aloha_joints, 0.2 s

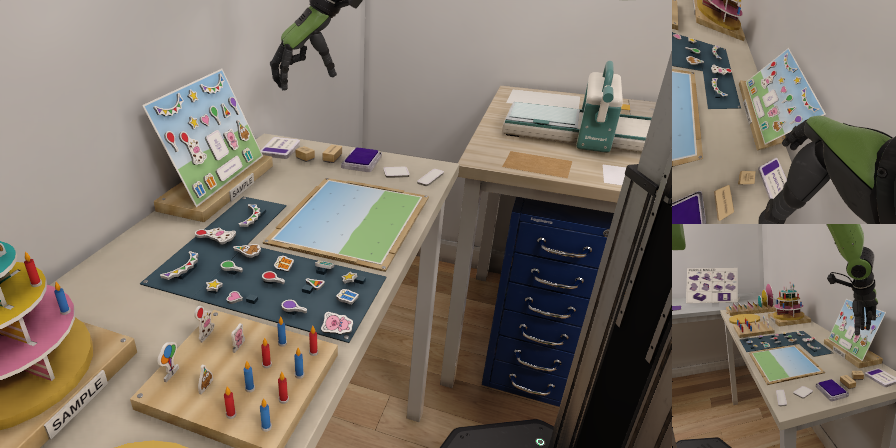R joints -60 106 76 13 94, 400 -581 186, -11 -13 -98, 98 17 -14, 95, tips 15 -9 124, 23 99 125, 6 103 125, -10 40 66. Torso joints 854. Base. Camera 479 602 522, -10 -86 -51, -99 12 -1
[-1.052, 1.850, 1.332, 0.234, 1.637, 0.99, 0.015, -0.009, 0.124, 0.023, 0.099, 0.125, 0.006, 0.103, 0.125, -0.010, 0.040, 0.066, 0.854, 0.000, 0.000, 0.000]

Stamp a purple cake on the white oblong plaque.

[-0.979, 1.721, 1.426, 0.055, 1.579, 0.76, 0.015, 0.004, 0.124, 0.024, 0.087, 0.125, 0.006, 0.090, 0.125, -0.010, 0.040, 0.066, 0.854, 0.000, 0.000, 0.000]
